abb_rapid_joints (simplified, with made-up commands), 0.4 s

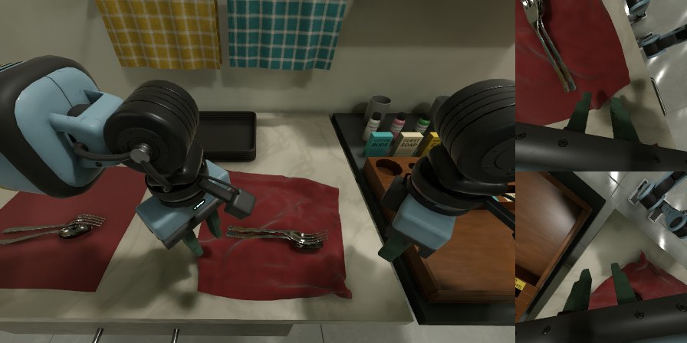R joints 141 53 -97 132 101 -88 28, 392 -209 882, 0 0 -100, -76 65 0, 30. L joints 132 32 -90 121 -80 87 -41, 403 84 874, -3 -6 -100, -77 64 -1, 29. Torso joints 299. Base. Head 0 45. Camera 228 0 1202, 71 0 -71, 0 -100 0
T_ROB_R: MoveAbsJ [140.5,53.3,-97.1,131.5,101.5,-88.5,27.8], v10, fine, tool0;
T_ROB_R: g_MoveTo 30.3;
T_ROB_L: MoveAbsJ [131.9,32.2,-89.5,121.4,-79.9,87.0,-40.7], v10, fine, tool0;
T_ROB_L: g_MoveTo 29.2;
Set_torso [299.3];
Set_base [0.0,0.0,0.0];
Set_head [0.1,44.9];

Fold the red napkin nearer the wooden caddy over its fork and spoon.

T_ROB_L: MoveAbsJ [133.5,40.3,-89.3,129.2,-79.6,90.7,-55.1], v150, fine, tool0;
T_ROB_L: g_MoveTo 32.2;
Set_base [0.0,-0.1,0.0];
